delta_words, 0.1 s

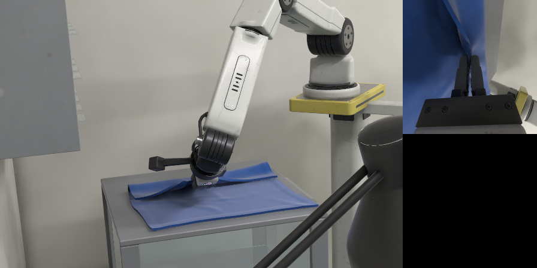R -33 417 1320, -23 57 79, -14 -82 56, 4. Camera 1327, -1 23 97, 100 6 0

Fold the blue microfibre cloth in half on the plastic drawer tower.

R right 13 near 46 open 1
